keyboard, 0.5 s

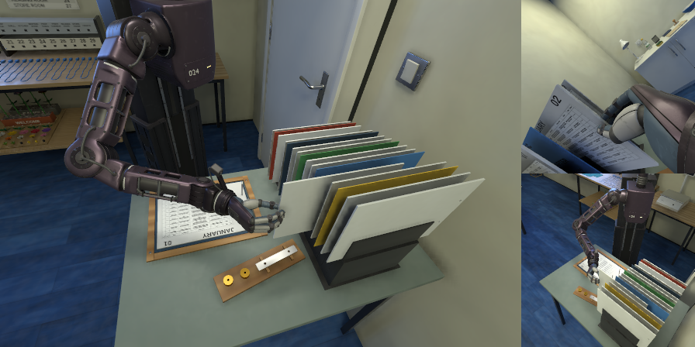R 68 437 332, 98 -5 17, 17 -1 -99, 5, tips 12 30 104, 16 47 105, 3 47 105, -11 47 103, -24 43 92. Base. Camera 660, 4 70 72, 100 -6 0

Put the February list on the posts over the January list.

> d53 f1 w15 k6 q12 l11 z8 index 1 2 0 middle 0 2 0 ring 0 2 -1 little 0 7 0
